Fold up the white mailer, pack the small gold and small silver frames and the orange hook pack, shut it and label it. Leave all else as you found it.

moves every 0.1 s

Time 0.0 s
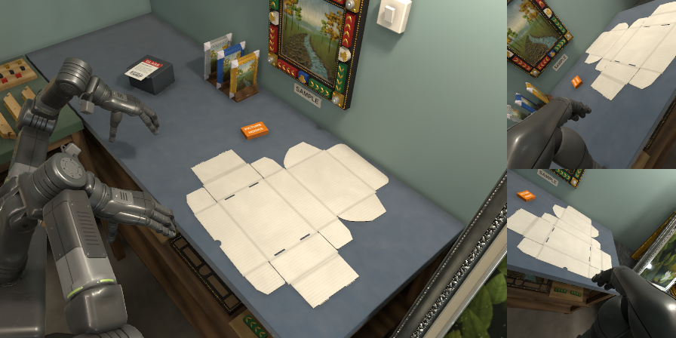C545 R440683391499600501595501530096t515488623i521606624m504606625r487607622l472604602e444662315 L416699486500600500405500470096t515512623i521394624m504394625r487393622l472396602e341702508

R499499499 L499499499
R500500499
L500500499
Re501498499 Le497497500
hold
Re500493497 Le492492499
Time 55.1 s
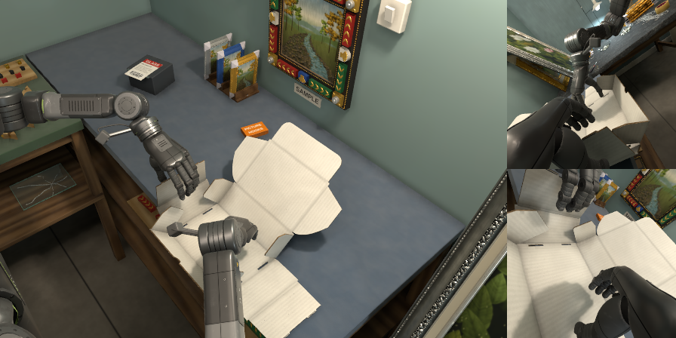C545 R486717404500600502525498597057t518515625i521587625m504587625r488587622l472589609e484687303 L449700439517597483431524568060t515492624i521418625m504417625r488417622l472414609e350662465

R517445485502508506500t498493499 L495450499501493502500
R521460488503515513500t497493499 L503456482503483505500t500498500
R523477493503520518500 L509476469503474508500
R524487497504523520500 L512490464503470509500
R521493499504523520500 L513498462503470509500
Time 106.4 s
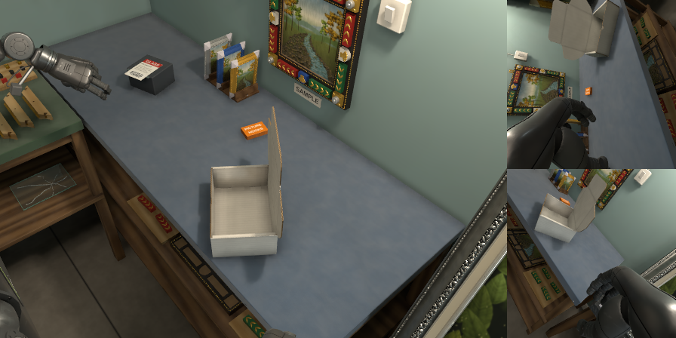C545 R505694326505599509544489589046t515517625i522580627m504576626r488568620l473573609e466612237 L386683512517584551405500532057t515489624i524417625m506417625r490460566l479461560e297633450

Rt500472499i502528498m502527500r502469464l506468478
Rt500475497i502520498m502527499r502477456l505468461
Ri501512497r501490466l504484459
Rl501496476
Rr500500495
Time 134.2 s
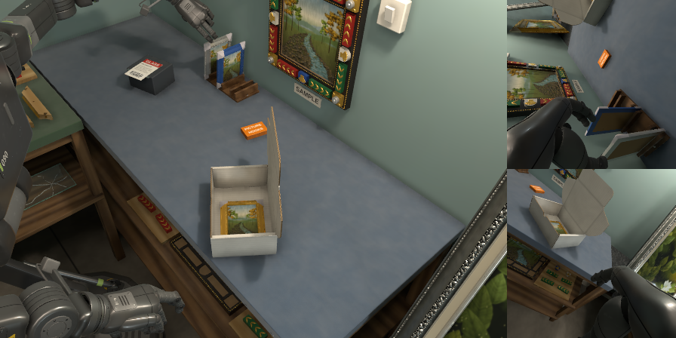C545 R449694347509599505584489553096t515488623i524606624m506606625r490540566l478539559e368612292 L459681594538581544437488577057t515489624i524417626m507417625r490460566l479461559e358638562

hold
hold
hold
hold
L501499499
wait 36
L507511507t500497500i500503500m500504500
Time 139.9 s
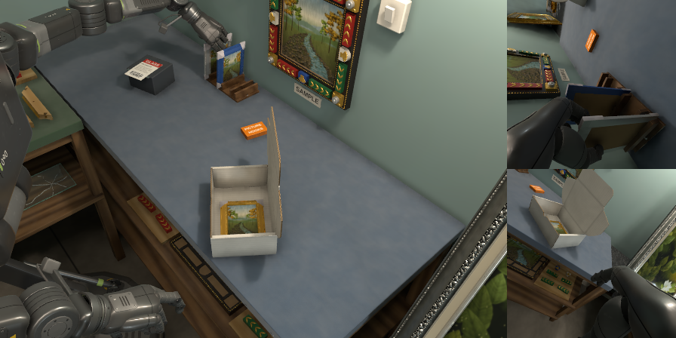C545 R449694347509599505584490553096t515488623i524606624m506606625r490540566l478539559e368612292 L468702606538581544437487577013t515471624i524443626m506442626r490460566l479461559e380647555

Lt500495500i500506499m500506499
Lt500495500m500505499
Lt500496499i499504499m500502499
L500496499t501488496i498507497m499504497r500499498l500500499
L499485497t502481493i497510496m499507496r500500497l500500497
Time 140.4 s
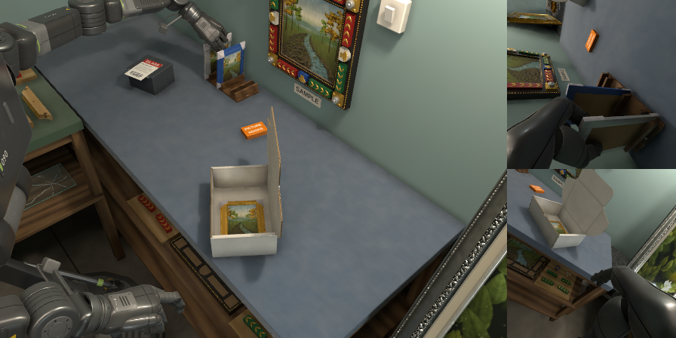C545 R449694347509599505584490553096t515488623i524606624m506606625r490540566l478539559e368612292 L468702606538581544437487577005t516467624i524448626m506447625r490460565l479461559e380647556

L497472493t502480493i497511496m499508496r500500497
L487468484i496512496m499509496r500500497l501499497
L476472475i496512495r500500497
L466477468r500500497l501499498
L460478463t502480493m500508496r500500497l500500498
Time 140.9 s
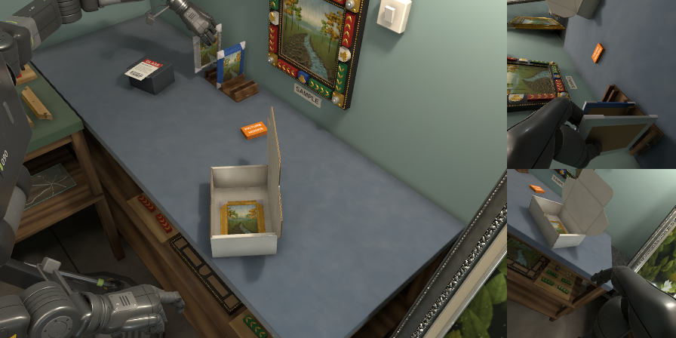C545 R449694347509599505584490553096t515488623i524606624m506606625r490540566l478539559e368612292 L459689596538581545437487577004t515467624i523448626m505448625r490460560l479460554e362641561

L456479459
L455479457r500499497l500500498
L464482464
L480489479
Lr499499499l500499499
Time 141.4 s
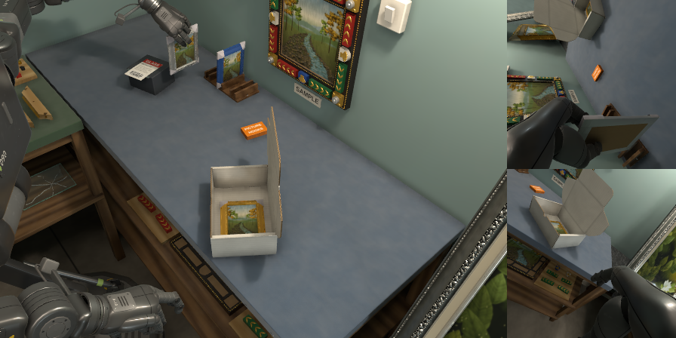C545 R448694347509599505584489553096t515488623i524606624m506606625r490540566l478539559e368612292 L442682582538581545437487577004t515467624i523448626m506448625r490459557l479460552e337634562

hold
hold
Lt501480493r500498499l500499499
hold
hold
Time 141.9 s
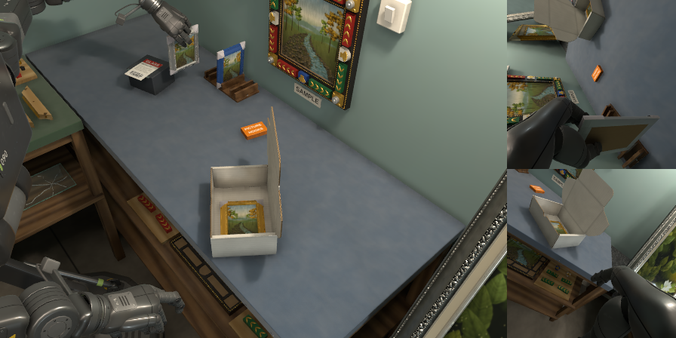C545 R449694347509599505584489553096t515488623i524606624m506606625r490540566l478539559e368612292 L442682582538581544437488577004t515467624i523448626m506448625r490457556l478458551e337634562

hold
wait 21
Li498510496
hold
hold
hold
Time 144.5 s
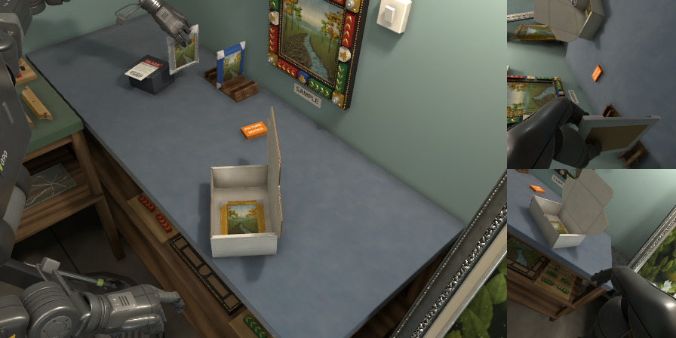C545 R449694347509599505584489553096t515488623i524606624m506606625r490540566l478539559e368612292 L443682582538581544437488577004t515467624i524448626m506448625r490457556l478458551e337634562

hold
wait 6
L510497473495504498500
L519495447489508496500
L525493428486511495500
L526492428486512495500
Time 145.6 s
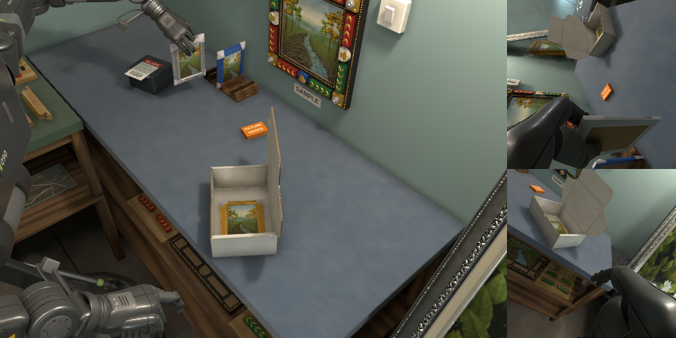C545 R449694347509599505584489553096t515488623i524606624m506606625r490540566l478539559e368612292 L449681562546584529445501584004t515467624i524448626m506448625r490457556l478458551e340635562

L526493427486512495500
L525494429485512495500
L525496428485512495500
L525498429485512494500e530506501
L526501429485512494500
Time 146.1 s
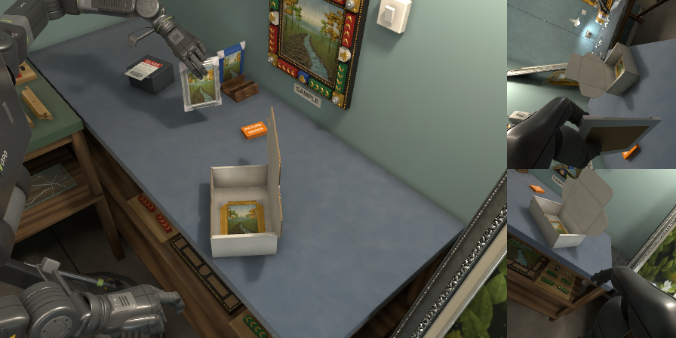C545 R449694347509599505584489553096t515488623i524606624m506606625r490540566l478539559e368612292 L460679531555584502462523589004t515467624i524448626m506448625r490457556l478458551e351638563

L526503429485512494500
L525505429486512495500t503480493
L525506429486512495500
L525505430486511495500
L526506429485511494500e545541480
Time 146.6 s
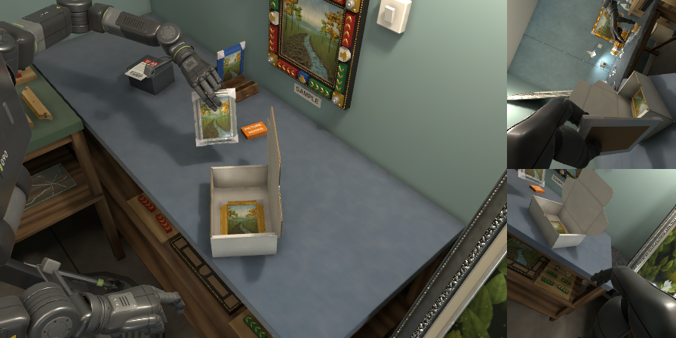C545 R449694347509599505584490553096t515488623i524606624m506606625r490540566l478539559e368612292 L473681492559575469484548586004t515467624i524448626m506448625r490457556l478458551e371647559

L525506429485511495500e543553472
L524508428485510495500e541559464
L521508428484507496500e536559458
L519511428484504497500
L517517431483502498500
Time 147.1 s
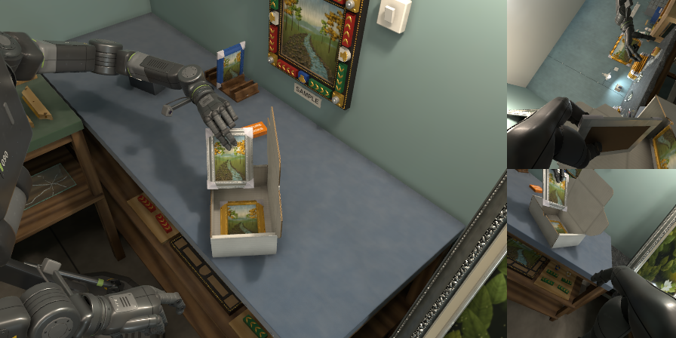C545 R449694347509599505584490553096t515488623i524606624m506606625r490540566l478539559e368612292 L484685456558560444497569572004t515467624i524448626m506448625r490457556l478458551e390672542

L516524437484500498500
L514537456487500499500
L513546474490499499500
L509545491493500499500
L505536497e495524467
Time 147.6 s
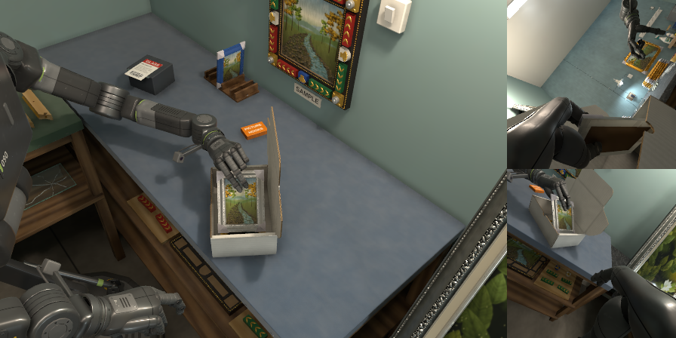C545 R449694346509599505584490553096t515488623i524606624m506606625r490540566l478539559e368612292 L490703440559548435499581558004t515467624i524448626m506448625r490457556l478458551e394694517

L503525500498500499500e496516476
L502519500e498510483
L501511501e499504492
Le500501497
hold
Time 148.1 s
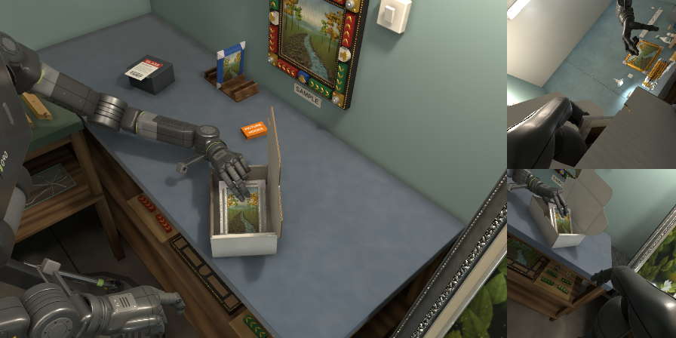C545 R449694347509599505584489553096t515488623i524606624m506606625r490540566l478539559e368612292 L491710440559547434499582557004t516467624i524448626m506448625r490457556l478458551e393699510

hold
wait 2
L499499502
L499499503
hold
hold
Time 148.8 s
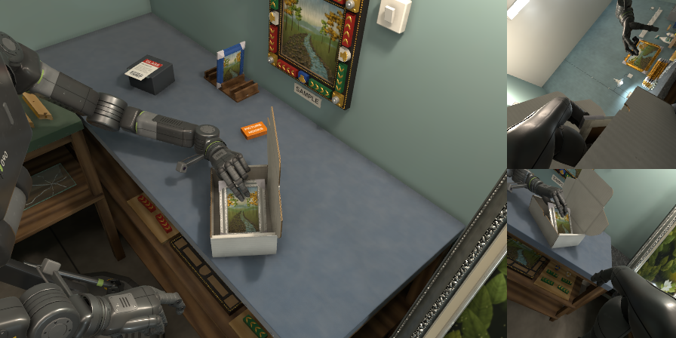C545 R449694347509599505584490553096t515488623i524606624m506606625r490540566l478539559e368612292 L491710440559547434499582557004t516467624i524448626m506448625r490457556l478458551e393699510

L499499501
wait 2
L499498505503499500500t502481493m500506496
L497497508505498501500t501491498i499504499m500503499
L497497511506498501500t500501500i500499500m500499500
L497497511506498500500
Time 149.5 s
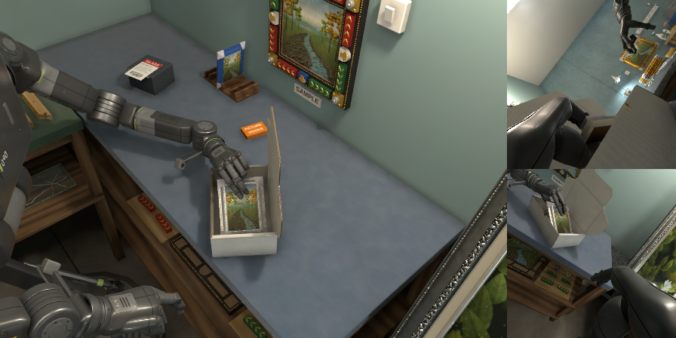C545 R449694347509599505584490553096t515488623i524606624m506606625r490540566l478539559e368612292 L490710443560551438497579561006t516468625i525447626m506448625r490457556l478458551e391697514

L498498510508499501500t499501500i500499500m500498500
L499498508510501502500t500501500i500498500m500497500
L500499507510502502500t500503499i500496499m500496500
L500499506510502502500t499508499i500484500m500488500r500502504l500502504
L500502505511503504500t499515499i500484499m500483500l500501503
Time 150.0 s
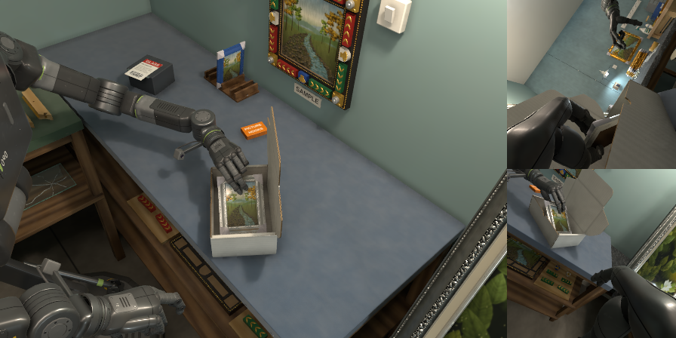C545 R449694347509599505584489553096t515488623i524606624m506606625r490540566l478539559e368612292 L490710446558561446496569573018t516474624i525441626m506442625r490457557l478459551e393692521

L500503504512504505500t499520499i499481500m500481501r500502507l501502506
L500505504513504506500t499524498i499483499m500481500r500500504l501500503
L500506504513504506500t500526497i499482500m500482500r500500504l500500503e516475510
L501508503514503507500t500526496i500482500m500482500r500500502l500500502
L501510502514503507500t503522495i500483500m500483500r500500502
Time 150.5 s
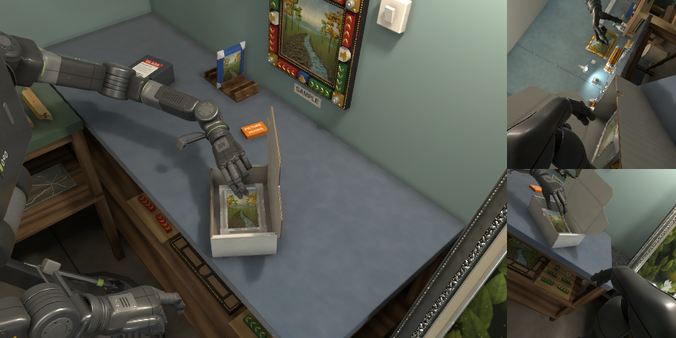C545 R449694347509599505584490553096t515488623i524606624m506606625r490540566l478539559e368612292 L490713448549576457495552586084t515510622i524411626m506411625r490459564l478460557e400681526

L500511501514503507500t500509499i500488500m500485500r500500502
L500511500514503507500t500495503l501500501
L501511500513502506500t498490504i500496500r500501501
L501511500511502505500t499491504l500501501
L500511500510501504500l500501501
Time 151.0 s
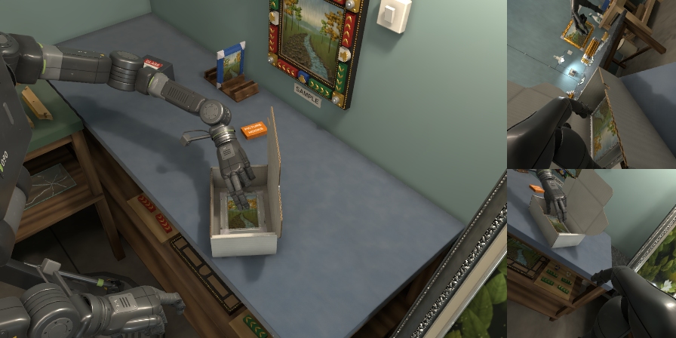C545 R449694347509599505584490553096t515488623i524606624m506606625r490540566l478539559e368612292 L490719448539587472495533594096t515513623i524397625m507397626r490460566l479460559e408673524

L500510499510501504500
L500507499511501503500
L499500499510501502500
L496479501e507477507
L493457503503500500500
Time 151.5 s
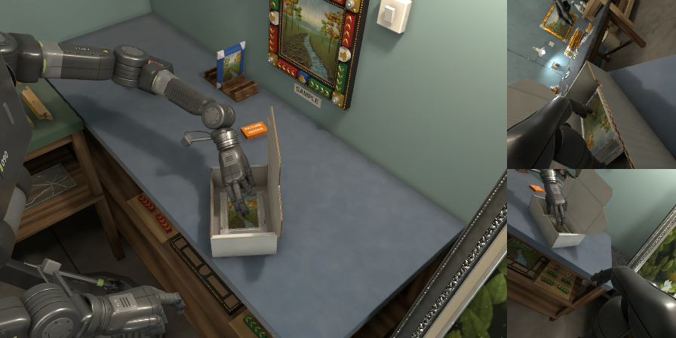C545 R449694347509599505584490553096t515488623i524606624m506606625r490540566l478539559e368612292 L489721448534593487495516599096t515510624i524397625m507397625r490460566l479461560e412667522

L490442508
L487444511500498500500
L488462523498488502500
L490483535496477504500e477482532
L492498542495470505500
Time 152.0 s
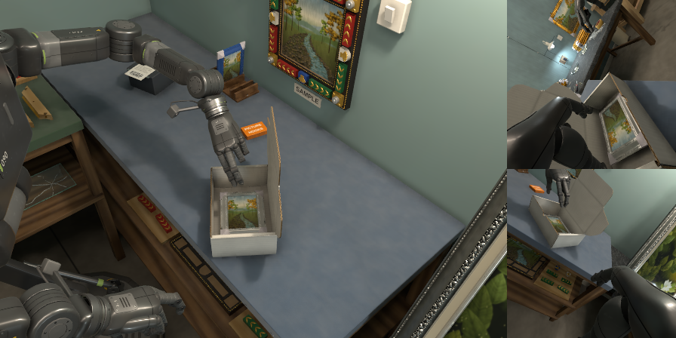C545 R449694347509599505584489553096t515488623i524606624m506606625r490540566l478539559e368612292 L485701457534593491481516597096t515510624i524397625m507397625r490460566l479461560e407654535

L493500543494468505500
L493500543494468505500
L493500543494468505500
L495501543495468505500
L498503543495468505500
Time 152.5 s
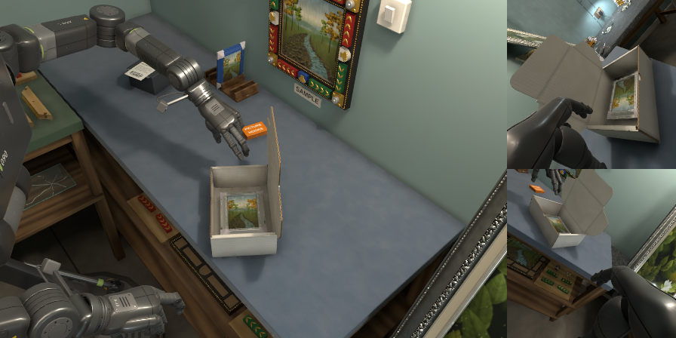C545 R449694347509599505584489553096t515488623i524606624m506606625r490540566l478539559e368612292 L482701477529596499434521572096t515510624i524397625m507397625r490460566l479461560e394651547

L501504543495468505500
L504505543495468505500
L507507542495468505500
L510508542495468505500
L513510542495467505500
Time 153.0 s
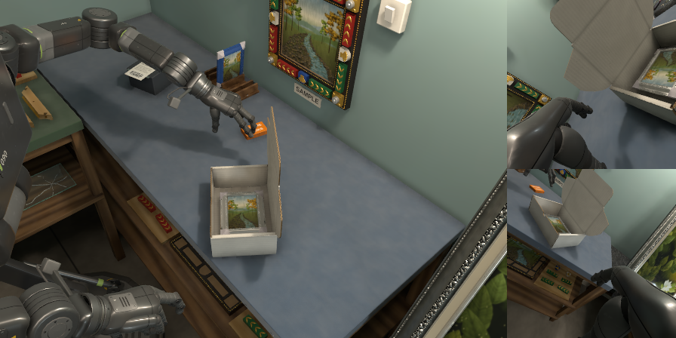C545 R449694347509599505584489553096t515488623i524606624m506606625r490540566l478539559e368612292 L484704498520598504406518527096t515510624i524397625m507397625r490460566l479461560e388654550

L515510541495468505500e506504496
L515512541495468505500
L517511542496468504500
L516512542496468505500
L515511539496470504500
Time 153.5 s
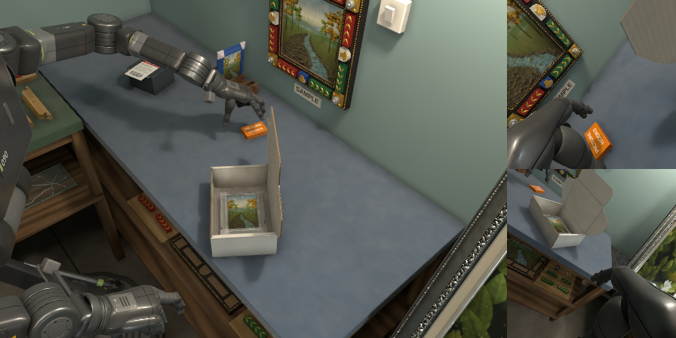C545 R449694347509599505584489553096t515488623i524606624m506606625r490540566l478539559e368612292 L491710518510599504404510474096t515510624i524397625m507397625r490460566l479461560e393657547

L510507526497480503500
L504503512499491501500
hold
hold
hold
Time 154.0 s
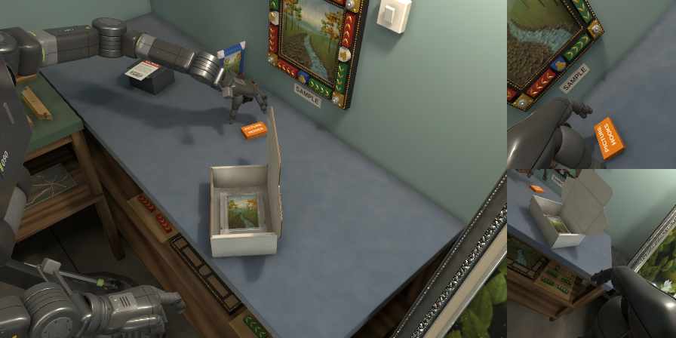C545 R449694347509599505584490553096t515488623i524606624m506606625r490540566l478539559e368612292 L493712524506600503410507457096t515510624i524397625m507397625r490460566l479461560e395658544

L500499500
hold
L501499499
hold
hold
hold
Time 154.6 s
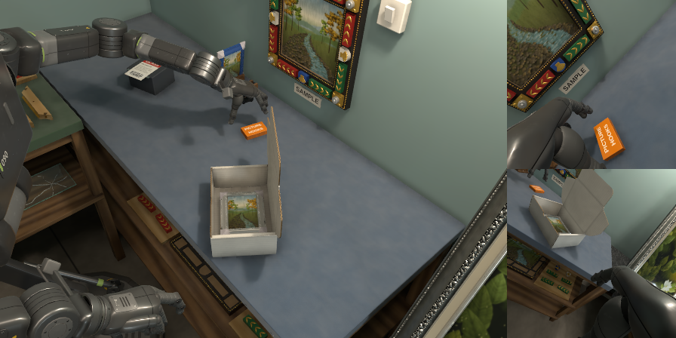C545 R449694347509599505584490553096t515488623i524606624m506606625r490540566l478539559e368612292 L494712524506600503410507457096t515510624i524397625m507397625r490460566l479461560e396658544

hold
hold
hold
hold
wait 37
L507513505t500494501i500502500m500503500
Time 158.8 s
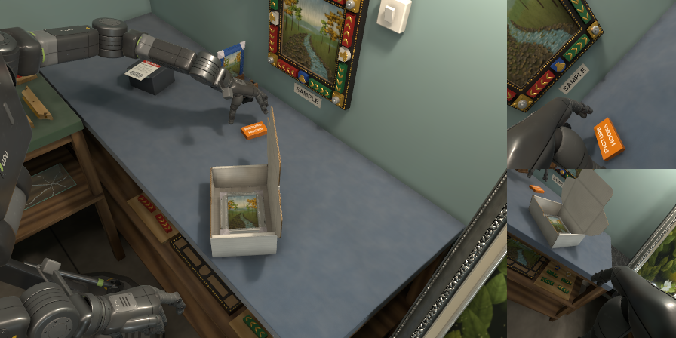C545 R449694347509599505584490553096t515488623i524606624m506606625r490540566l478539559e368612292 L494712524506600503410507457096t515510624i524397625m507397625r490460566l479461560e396658544

L514526508t500492501i500504500m500505500
L514534509i500504500
L511529507t500496500i500504500m500505500e508509489
L505524504t500496500i500505500m500505500e505507492
L502519501m500505500e503506494
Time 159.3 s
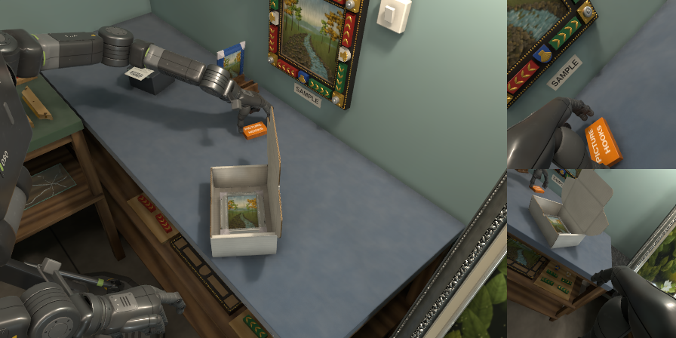C545 R449694347509599505584490553096t515488623i524606624m506606625r490540566l478539559e368612292 L499725527506600503410507457082t515500625i524404626m506404625r490460566l479461560e400663539

L499512500t500496500i500504500m500505500
Lt500501500i500504500m500505500
Li500504500m500505500
Li500504500m500505500
Li500504500m500505500
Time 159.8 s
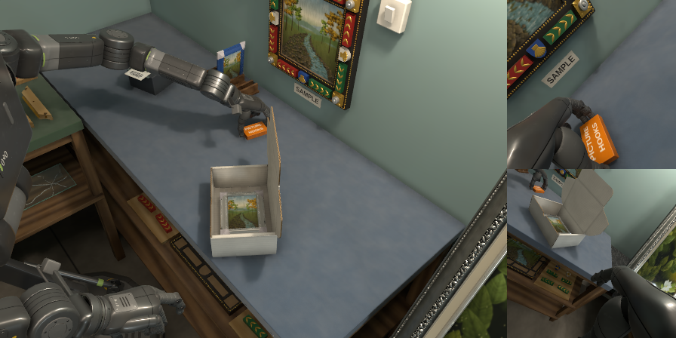C545 R449694347509599505584490553096t515488623i524606624m506606625r490540566l478539559e368612292 L499728527506600503410507457075t515500625i524410625m506411625r490460566l479461560e400664538

L499497500i500505500m500500499
L498480500i500505500m500499500
L496460499i500499500m500501500
L493444498t501494501i500501500m500504500r500500499l500500499
L489440495t501489501i500503500m500506500r500500497l501500497
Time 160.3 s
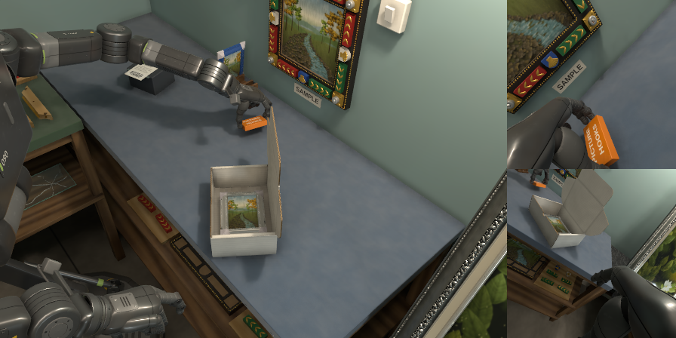C545 R449694347509599505584490553096t515488623i524606624m506606625r490540566l478539559e368612292 L498716526507600503410507457073t515501625i524413625m506413625r490460566l479461560e398660541

L488438495t501488501i500506500m500506499e494474513
L488441495t500490500i500506500m500505499r500500497l501499497e496474511
L492460497t499504499i500501500m500501500r500500502l500500502
Lt499502499i500505500m500504501r500500503
Lt500499499i500505500m500504501
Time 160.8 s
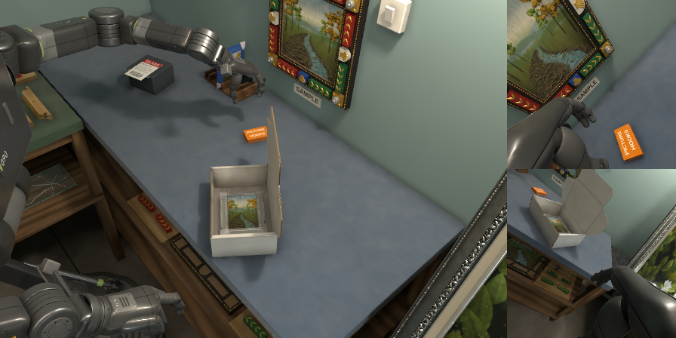C545 R449694347509599505584490553096t515488623i524606624m506606625r490540566l478539559e368612292 L493695524506600503410507457058t515493625i524419626m506420625r490460565l479461558e396651546

Lt500496500m500505501
Lt500495500i500505500m500505500
L499499500t500495500i500505500m500505500
Lt500495500i500505500m500506500
Lt500495500i500505500m500505500
